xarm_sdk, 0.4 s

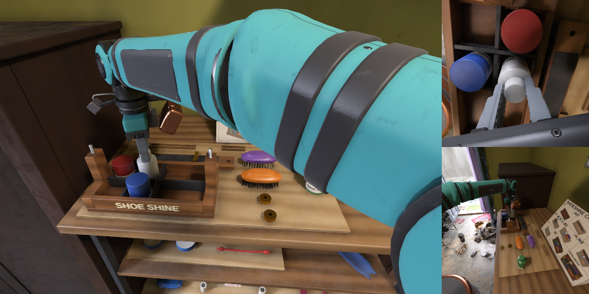R 459 728 913, 0 0 -100, 79 62 0, 27. Camera 98 366 1245, 77 32 -55, 38 -92 -1
arm.set_servo_cartesian([458.8, 728.4, 913.5, 180.0, -0.2, 128.2])
arm.set_gripper_position(206)

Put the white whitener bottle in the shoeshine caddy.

arm.set_servo_cartesian([458.2, 728.1, 912.7, 180.0, -0.1, 128.1])
arm.set_gripper_position(322)
